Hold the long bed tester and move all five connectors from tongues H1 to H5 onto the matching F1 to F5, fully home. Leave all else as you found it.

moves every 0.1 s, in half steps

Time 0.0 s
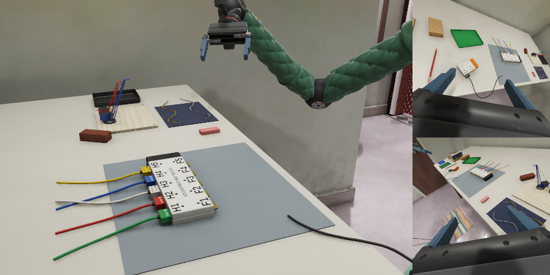C523 R507558514484550415402504521110e604610602 L564545320421559518503474597110e708586293

R502496499 L502498499
R503496497 L501498502498502501500
R501496493 L497498503496504501500
R496498484 L491498510490508502500
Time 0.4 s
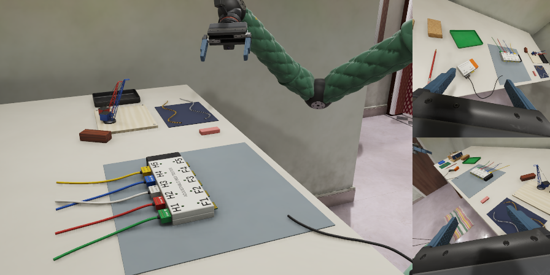C523 R507558513484550415402504520110e604610602 L563545320421559518504476597110e707586293

R492500475497498499500 L484500515484512502500
R487502462 L476502520477518503500
R483502453497496499500 L467504526471526503500
R480502439499496498500 L460504533465532503500
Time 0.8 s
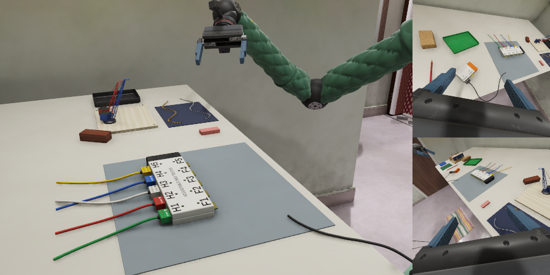C523 R504559505487549414402506518110e599610599 L556546325423561520521495598110e702584293

R476506428499494496474e454498456 L452504543457538504460
R475506422497494499500e451502447 L448506547452540504460
R475506415497492499500e448502439 L445506550450544505460
R475506411499490498500e446498435 L445506552448546506460
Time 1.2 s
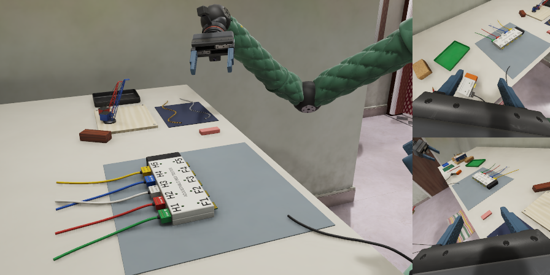C523 R497561488493548412401508512084e590609590 L544548336428566520549528583067e689579295

R476506406499490498500e446498429 L447506549448546506460
R477506406500490500500e447498426 L447506549447548506470
R479508405503488501500e447498422 L447506551447548506500
R478508403503488501500e447494416 L445506552447550506500
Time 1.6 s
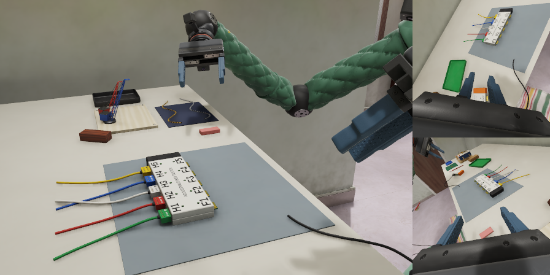C523 R492563468501549413400509504084e579608575 L532551346431571518570556545030e676572298

R480506402503488501500e451492414 L447506551446548504500
R481506400503486503500e451490410 L447506549444550505500
R481508400503486503500e452488407 L449506550445550503500
R483508399505484502500e454484406 L448506549445550503500
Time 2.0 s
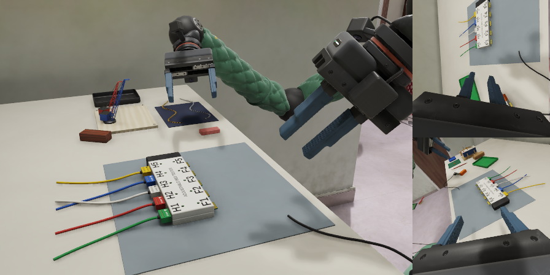C523 R487566447509551414401508494084e569606558 L521553357436575513575566493030e663564302

R484508401506484504500e456478406 L450504548445550503500
R485508398507484506500e458476405 L450504548442552501500
R487508397507484508500e461474403 L450504548442552500500
R489508403509486507500e465470406 L452506543444550499500
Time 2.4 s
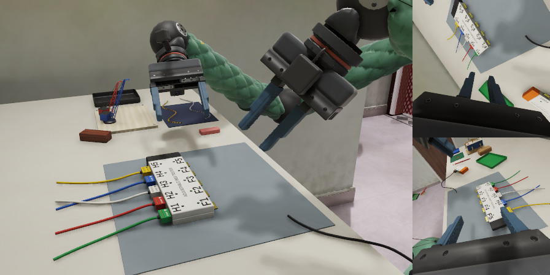C523 R483569425518556419402505482084e560601540 L509555367439579504562551440030e650553308

R491508407509486507500e470468409 L454504542445548498500
R492514415507486508500 L459510538452544498500
R494522425507488508500 L465516531458538497500
R497528439507490508500 L471524525462530498500
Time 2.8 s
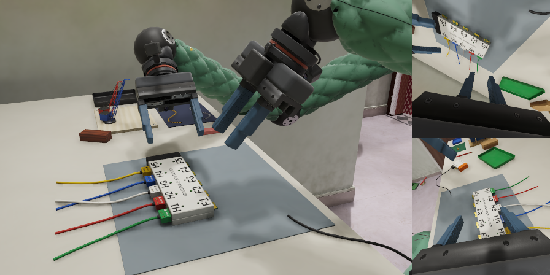C523 R481573408523561424404502472084e555595525 L500559374440580495539524411030e641544315

R498528451507492506500 L478528522471524499500
R499530466504494505500 L484528515480518497500
R500528478 L492526507487512499500
R502524488501498502500 L498520505494506500500
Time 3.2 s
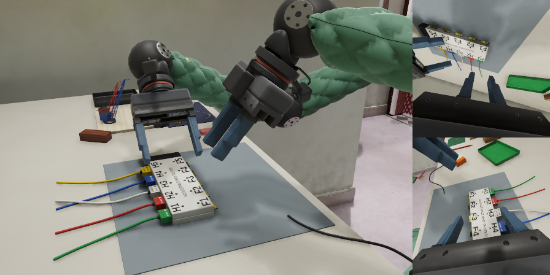C523 R480580402524564427405500468084e554594519 L497565377440580491529511405030e637543318

R502514495 L501514502
R502504499 L503506501
hold
hold
L504496499
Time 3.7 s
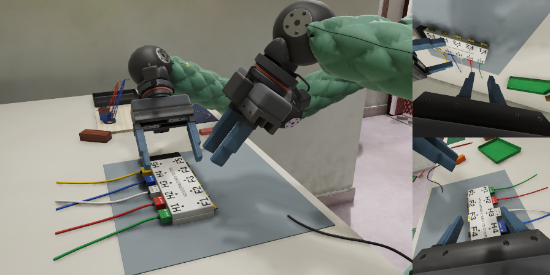C523 R480582402525564427405500468084e555595519 L497567378440580491528511405030e637544318

hold
hold
R504492499 L506494498
hold
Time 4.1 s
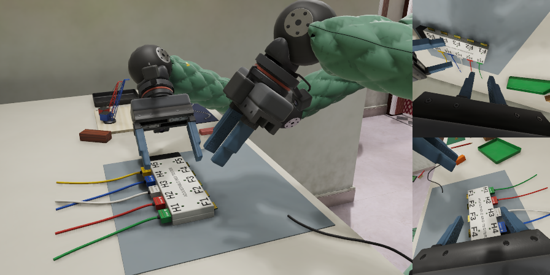C523 R480581401524564427405500468084e555595519 L497567377440580491528511405030e637544318

hold
hold
R504500500 L503496501
R504504500
R504512499
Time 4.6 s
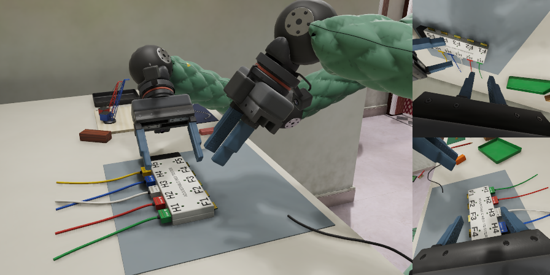C523 R481582402524564427405500468084e555595519 L497567377440580491528511405030e637544318

R504518499
R504524499e507512486
R504524499e507512486
R504522499e506510487
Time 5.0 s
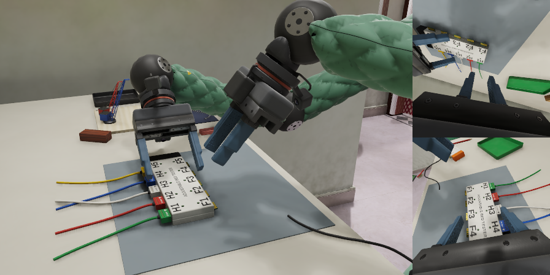C523 R481587401524564427405500468084e556597519 L497566377440580491528511405030e637544318

R503514501e504506488
R503506501
R502506499502500499460
R502504499502500499460
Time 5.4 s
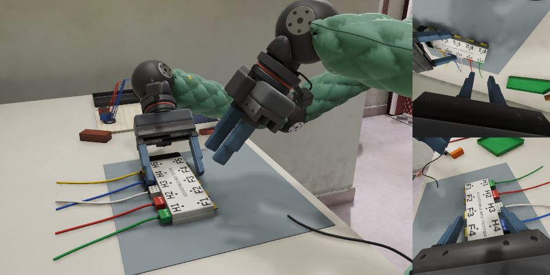C523 R481589401524564427405500468084e557598519 L497566377440580491528511405030e637544318

R502500499500500500460
R502498499500500500460
R504500500500500500490 L502498499499500498500
R513500499500500500490 L502502499499500492500
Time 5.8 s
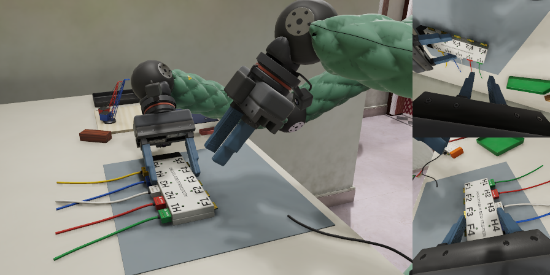C523 R481590401524564427405500468070e557598519 L497567377441580491528511405030e637544318

R523500499500500500490 L499508498502500484500
R542500503 L497518497504500473500
R555500504 L495528498506500461500
R564498503 L494532500507500454500
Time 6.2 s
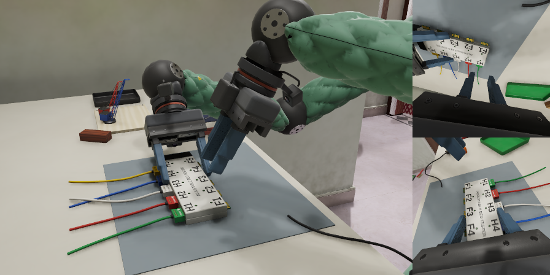C523 R487590402524564427405500469070e559602523 L496571377457590493530507405030e631541324

R567498501 L495534498507500454500
R554498500 L496534495507500454500
R534498499 L498536494506500457500
R519498499 L499538498506500465500
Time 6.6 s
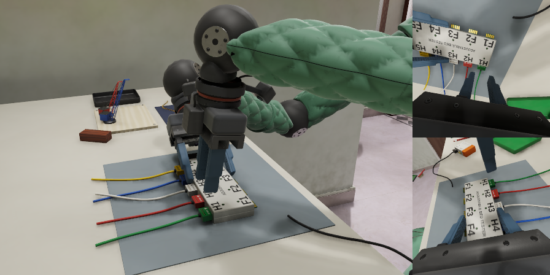C523 R497590402524564427405500469070e562606527 L494579376489599499532502405030e621539337

L502538499504500477500
L504528499502500488500
L504518499
hold
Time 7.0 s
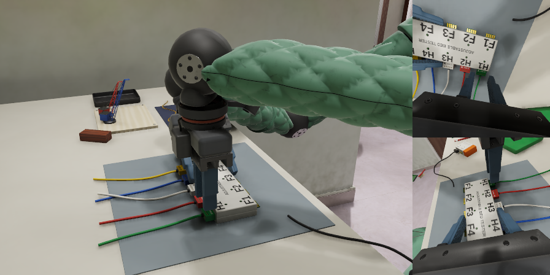C523 R498590402524564427405500468070e562606527 L494586376500600501532501405030e617541343

hold
hold
L503498501
hold
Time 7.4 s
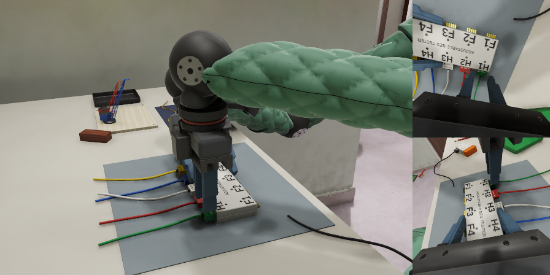C523 R498590402524564427405500468070e562606527 L494587376500600500532500405030e617541343

L503498501
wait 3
L502502499
L502508499
L504518499e489522522
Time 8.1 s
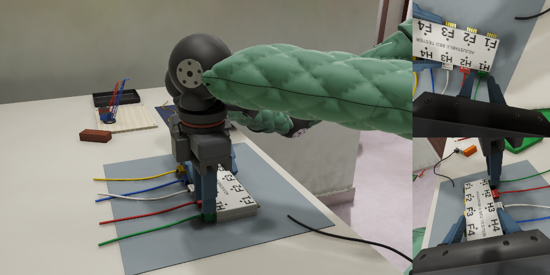C523 R498590402524564427405500468070e562606527 L494588376500600500532500405030e617541343

L504524499e491524521
L504526499e489522522
L504520499e489520522
Re502504484 L504510500
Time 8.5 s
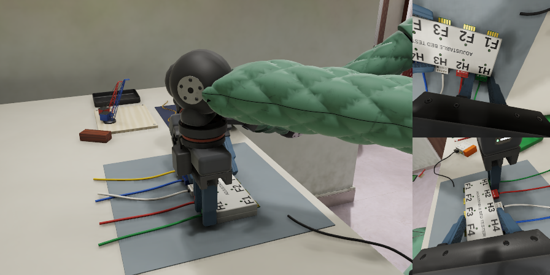C523 R498590402524564427405500468070e562606527 L494593376500600500532500405030e617545343

L503502501500500500470
hold
hold
hold
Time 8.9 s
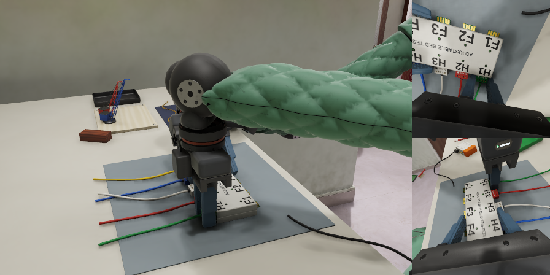C523 R498590402524564427405500468070e563607527 L494594376500600500532500405023e617546344

L502498499
L497498497
L491498495
L484498491
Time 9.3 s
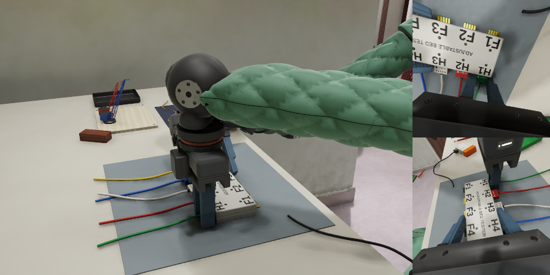C523 R498590402523564427405500469070e563607527 L493594376501600501532500405023e616545345

L479496491
L479494491
L487486494
L494464496
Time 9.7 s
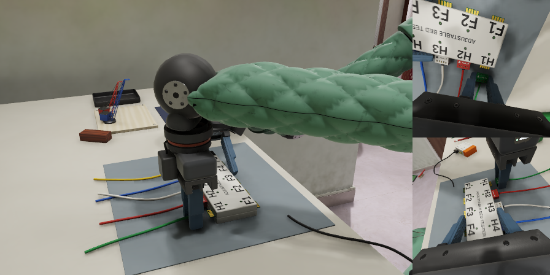C523 R498590402524564427405500469070e563607527 L489593374501600501532500405023e614543349

L501444497498496501500
L507426501498482501500
L515418505500466500500
L526422507501442502500
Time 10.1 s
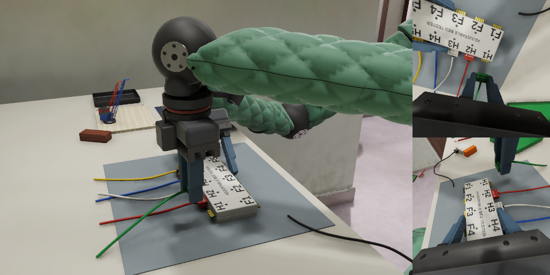C523 R498590402524564427405500469070e563607526 L489580375500600500544500410023e614536348

L537434511500420500500
L544458513502408499500
L549478515502404499500e514524481
L552492516500402500500e514534481
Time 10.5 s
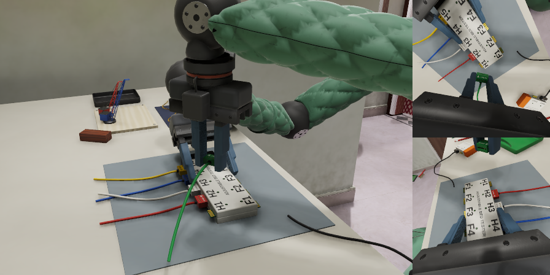C523 R498590402524564427405500468070e563607526 L498571377500600500589500454023e618536340

L552496518500402500500e516532481
L553498520502402499500e517536483
L554498517502400499500
L552496516500402500500
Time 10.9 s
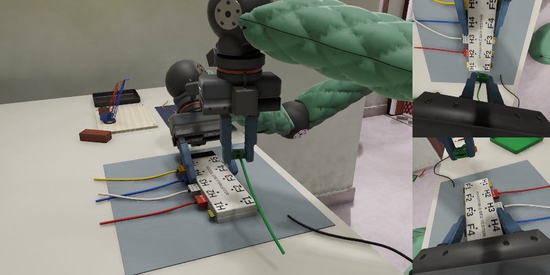C523 R498590402524564427405500468070e563607527 L508570381499600500597501523023e623542334

L553498515500402500500
L552496518501402502500
L549498515503398501500e512542493
L542500513502394499500
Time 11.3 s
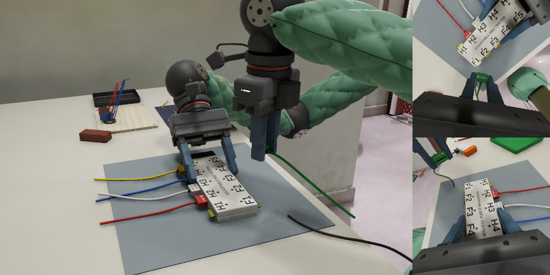C523 R498590402524564427405500468070e563607526 L519570384498600500557501582023e628549329

L527506509502394499500e504500494
L517514504500394500500e510444477
L508532499500412500500e506450483
L501554497503432501500e503502497
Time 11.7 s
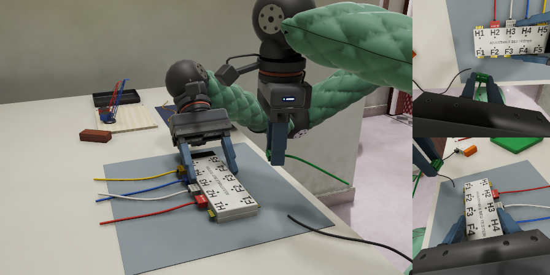C523 R498590402524564427405500468070e563607527 L522574386499600499489501599023e631543324

L497572497503456501500
L497574497500478500500
L497562499
L500548500
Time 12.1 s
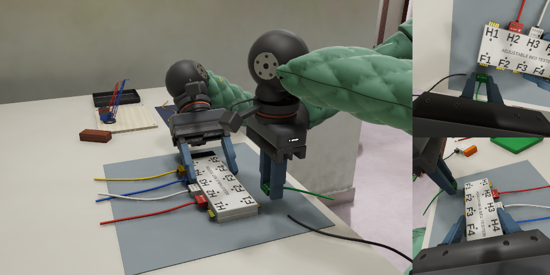C523 R498590402524564427405500468070e563607526 L521588385499600499468500595023e632550325

L499528498501500502500
L499514496
L497504497
L497500497
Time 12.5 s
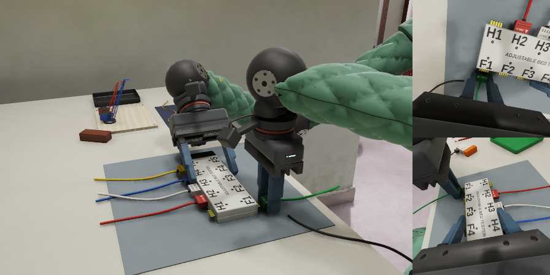C523 R498590402524564427405500468070e563607526 L520594385499600500468500595023e632552325

L497498499
L499496498
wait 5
L502496499
hold
hold
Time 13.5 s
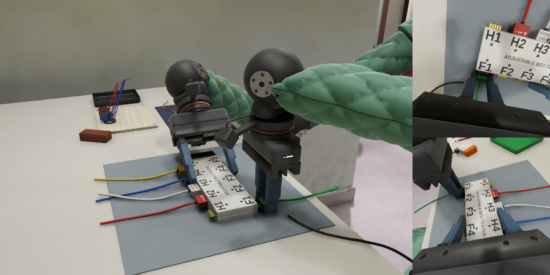C523 R498590402524564427405500468070e563607526 L519594385499600500468500595023e631552325

L504496499500498500500
L504496499500496500500
L502496499500496500500
L499496498
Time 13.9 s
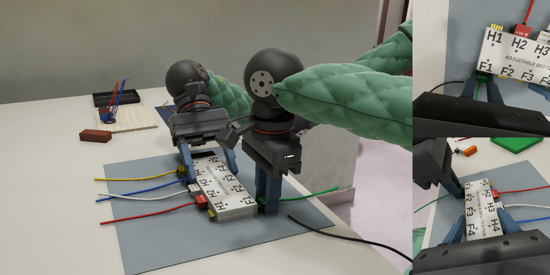C523 R498590402524564427405500468070e563607526 L519594384499600500466500594023e631552325

L495496498
R504498500500498500500 L492496497
R507498501500494500500 L491496495
R510498503500492500500 L491496495
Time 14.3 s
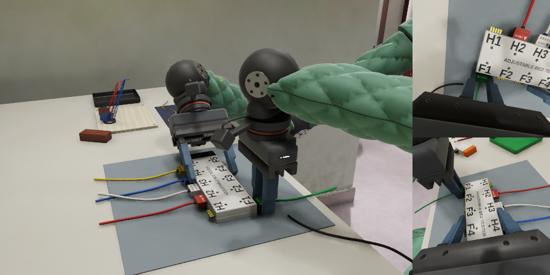C523 R498590402524564427405500469070e563607527 L518594384500600500467500594023e631551326

R512498502500490500500 L491496495
R514500503502488499500
R514500503502488499500 L495496498
L497496497
R509498501502492499500 L499496498
R506498500502496499500
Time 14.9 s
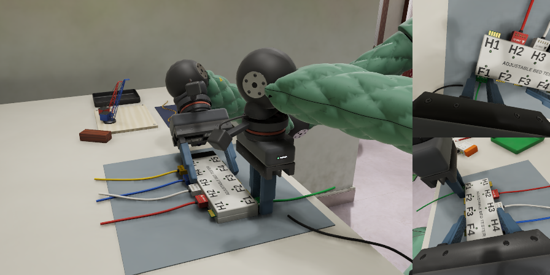C523 R499590402524564427405500468070e563607527 L517594384500600500467500594023e630551327

R504498499500500500500 L501496497
R499498498500502500500 L502496499
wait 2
L504496500500500500510
L504496500500500500507
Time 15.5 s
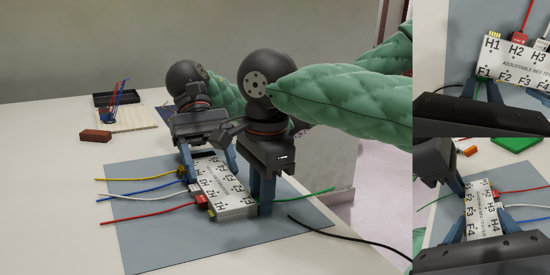C523 R498590402524564427405500468070e563607527 L517594384499600499466500594027e630551327

hold
hold
L502492499
R502498499 L502482499
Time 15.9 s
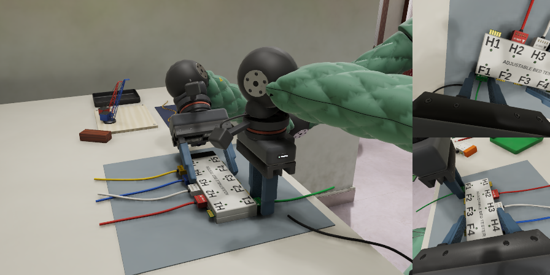C523 R498590402524564427405500468070e563607527 L517594384499600499466500594030e630551327

L502468499
L503458501500504500500
L500456500500518500500
L494460496501540502500
